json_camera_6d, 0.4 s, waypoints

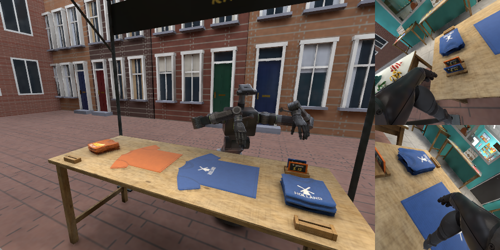R 372 121 1179, 0 97 23, -3 23 -97, 96, tips 15 -12 123, 21 106 124, 4 106 125, -13 107 122, -28 104 102. L 771 74 1206, 0 97 23, 4 -23 97, 96, tips 15 12 123, 21 -106 124, 4 -106 125, -13 -107 122, -28 -104 102. Base. Camera 545, 0 -98 -22
{"right": {"position": [0.372, 0.121, 1.179], "rotation": [0.999, 0.004, -0.035, -0.035, 0.226, -0.974], "gripper": 0.096, "thumb": [0.015, -0.012, 0.123], "index": [0.021, 0.106, 0.124], "middle": [0.004, 0.106, 0.125], "ring": [-0.013, 0.107, 0.122], "little": [-0.028, 0.104, 0.102]}, "left": {"position": [0.771, 0.074, 1.206], "rotation": [-0.999, -0.005, 0.035, 0.035, -0.225, 0.974], "gripper": 0.096, "thumb": [0.015, 0.012, 0.123], "index": [0.021, -0.106, 0.124], "middle": [0.004, -0.106, 0.125], "ring": [-0.013, -0.107, 0.122], "little": [-0.028, -0.104, 0.102]}, "base": [0.000, 0.000, 0.000]}

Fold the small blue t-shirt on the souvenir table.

{"right": {"position": [0.378, 0.119, 1.180], "rotation": [0.999, 0.009, -0.034, -0.035, 0.224, -0.974], "gripper": 0.096, "thumb": [0.015, -0.012, 0.123], "index": [0.021, 0.106, 0.124], "middle": [0.004, 0.106, 0.125], "ring": [-0.013, 0.107, 0.122], "little": [-0.028, 0.104, 0.102]}, "left": {"position": [0.777, 0.074, 1.208], "rotation": [-0.999, -0.010, 0.033, 0.035, -0.223, 0.974], "gripper": 0.096, "thumb": [0.015, 0.012, 0.123], "index": [0.021, -0.106, 0.124], "middle": [0.004, -0.106, 0.125], "ring": [-0.013, -0.107, 0.122], "little": [-0.028, -0.104, 0.102]}, "base": [0.003, -0.005, -0.049]}
